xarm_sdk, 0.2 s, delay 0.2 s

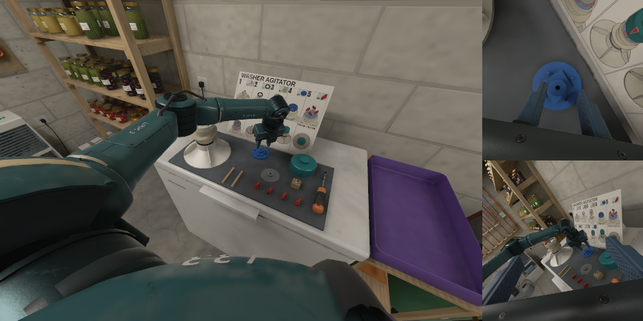R 401 -224 1223, 50 86 -7, 80 -49 -35, 110. L 633 218 916, 23 24 -94, 72 -70 0, 40. Camera 102 39 1355, 63 34 -70, 47 -88 0
right.set_servo_cartesian([401.4, -223.6, 1223.1, -100.6, -68.8, -20.4])
right.set_gripper_position(850)
left.set_servo_cartesian([632.7, 217.8, 915.9, 180.0, -19.3, 45.9])
left.set_gripper_position(311)

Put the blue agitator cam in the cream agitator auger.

right.set_servo_cartesian([401.5, -224.0, 1222.9, -100.6, -68.8, -20.4])
left.set_servo_cartesian([632.1, 225.4, 914.9, 180.1, -19.3, 45.9])
